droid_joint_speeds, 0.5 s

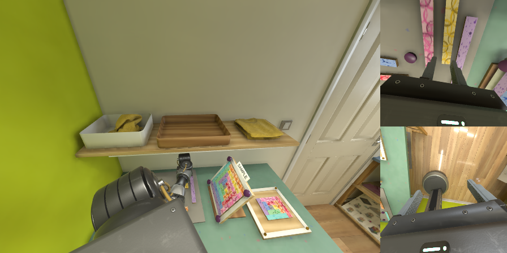R joints 120 41 -107 120 -82 21 167, 459 -279 454, 0 0 -100, 0 -100 0, 110. L joints 15 19 44 71 24 -96 -13, 369 647 68, 0 0 -100, 85 -53 0, 35. Torso joints 925. Base. Head 61 28. Camera 95 80 850, 43 77 -47, 87 -49 0

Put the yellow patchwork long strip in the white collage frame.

[0.00, 0.00, 0.00, 0.00, 0.00, 0.00, 0.00, 0.00, 0.28, 0.19, 0.08, -0.59, -0.04, 0.31, 0.13, 0.68, 0.000, 0.000, 0.000, 0.000, 0.00, 0.00]
